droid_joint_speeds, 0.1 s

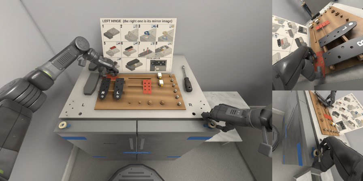R joints 66 102 -77 135 88 -37 -20, 330 -329 5, 9 -8 -99, 66 75 0, 14, tips 17 26 107, 17 66 108, 6 45 63, -10 43 55, -22 41 51. L joints 82 27 -67 52 103 -76 -63, 624 159 13, 0 -1 -100, -15 99 -1, 16, tips 17 -25 107, 17 -69 108, 6 -44 74, -10 -40 66, -22 -39 60. Torso joints 221. Base. Head 0 43. Camera 130 -1 464, 65 0 -76, 0 -100 0

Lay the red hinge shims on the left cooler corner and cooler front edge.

[-0.02, -0.03, -0.01, -0.05, 0.00, 0.02, -0.03, 1.00, 0.000, 0.000, 0.000, 0.000, 0.000, 0.000, 0.000, 0.000, 0.000, 0.000, 0.000, 0.000, 0.000, 0.000, 0.000, -0.05, 0.07, -0.01, 0.18, -0.07, 0.14, 0.24, 0.83, 0.000, 0.000, 0.000, 0.000, 0.000, 0.000, 0.000, 0.000, 0.000, 0.000, 0.000, 0.000, 0.000, 0.000, 0.000, 0.000, 0.000, 0.000, 0.00, 0.00, 0.00]
